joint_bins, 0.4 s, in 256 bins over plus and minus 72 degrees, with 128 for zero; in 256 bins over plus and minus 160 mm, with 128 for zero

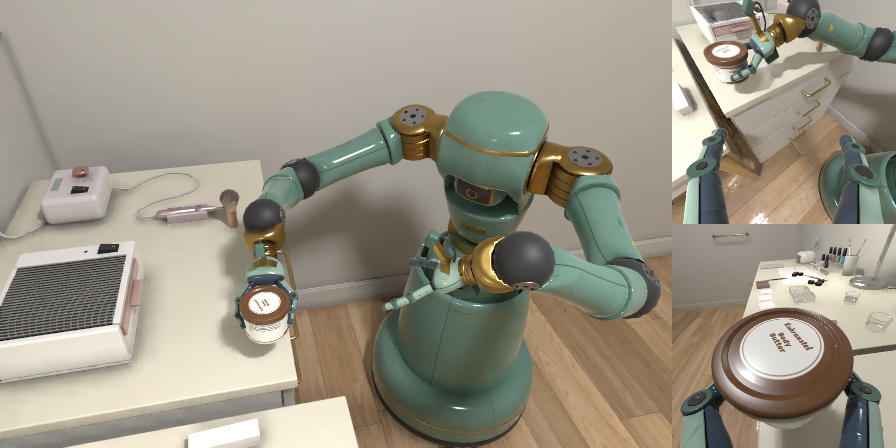R joints 85 40 -52 79 -98 40 -104, 650 -126 814, 73 60 -34, 63 -77 0, 53, tips 0 -33 96, 0 32 97. L joints 97 30 -51 80 -72 78 -126, 528 22 868, 7 -81 -58, -100 -9 0, 83, tips 0 50 96, 0 -49 97. Torso joints 103. Camera 985 206 1335, -67 -43 -60, -55 84 1

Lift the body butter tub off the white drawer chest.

121 132 140 143 172 157 87 118 128 128 128 128 128 128 131 118 134 111 141 138 111 255 128 128 128 128 128 128 128
